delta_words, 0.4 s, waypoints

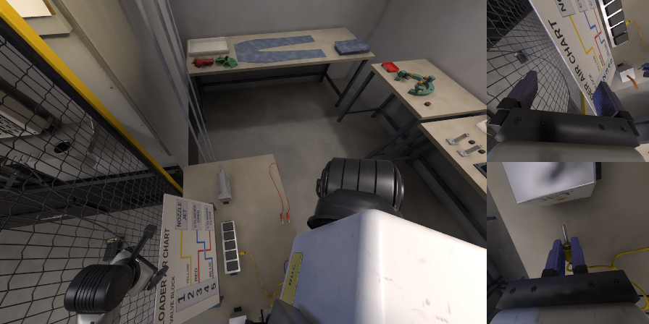R 91 968 -260, -27 94 -19, -16 15 98, 14. L -279 557 -22, -4 98 18, 85 13 -51, 94. Base. Camera 1024, 0 87 49, 100 0 0

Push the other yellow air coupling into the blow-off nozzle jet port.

R right 0 close 14 L right 0 B500500500
